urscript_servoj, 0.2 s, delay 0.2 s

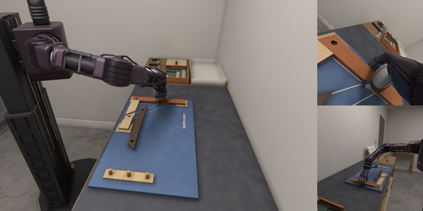R joints 86 39 -110 89 106 -33 -34, 524 -71 888, 3 -1 -100, 32 95 0, 34, tips 12 14 104, 18 61 105, 4 61 105, -10 61 102, -23 58 92. Torso joints 686. Base. Camera 313 -948 1406, 20 83 -52, 97 -23 1
servoj([1.4961, 0.6720, -1.9163, 1.5474, 1.8562, -0.5838, -0.5873])
rq_move(146)
set_thumb([0.012, 0.014, 0.104])
set_index([0.018, 0.061, 0.105])
set_middle([0.004, 0.061, 0.105])
set_ring([-0.010, 0.061, 0.102])
set_little([-0.023, 0.058, 0.092])
set_torso([0.686])
set_base([0.000, 0.000, 0.0000])

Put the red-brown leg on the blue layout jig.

servoj([1.4986, 0.6730, -1.9150, 1.5480, 1.8568, -0.5868, -0.5871])
rq_move(130)
set_thumb([0.012, 0.011, 0.104])
set_index([0.017, 0.065, 0.105])
set_middle([0.004, 0.065, 0.105])
set_ring([-0.011, 0.065, 0.102])
set_little([-0.023, 0.061, 0.092])
set_base([0.000, 0.000, -0.0005])
